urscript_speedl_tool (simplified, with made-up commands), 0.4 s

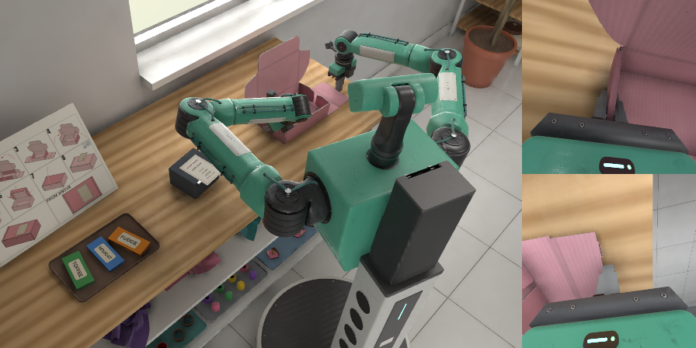R 372 1281 1637, 2 100 -1, 72 -1 69, 0. L 94 1270 1383, -41 81 43, 71 -1 70, 9. Base. Camera 1293, 4 74 67, 100 -5 0

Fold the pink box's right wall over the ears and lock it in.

right: speedl(in_tool([0.000, -0.003, -0.010, 0.00, 0.00, 0.00]), a=5)
right: rq_move(255)
left: speedl(in_tool([0.000, 0.000, 0.000, 0.00, 0.00, 0.00]), a=5)
left: rq_move(255)
set_base([0.000, 0.000, 0.000])
